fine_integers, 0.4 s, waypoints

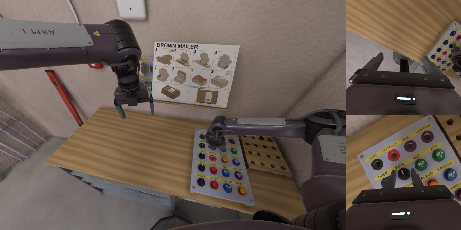R 481 -339 106, 35 -36 -87, -72 -70 0, 40. L 513 65 400, 0 0 -100, 0 -100 0, 110. Base. Camera 138 -17 734, 71 -13 -69, -18 -98 0
48105,-33863,10617,26299,-11145,7053,4042,51340,6533,40030,-31388,5,46,11000,0,0,0

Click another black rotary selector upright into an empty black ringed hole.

48276,-39104,13069,25846,-11454,7300,4042,51311,6545,40052,-31387,3,60,11000,14,2,5
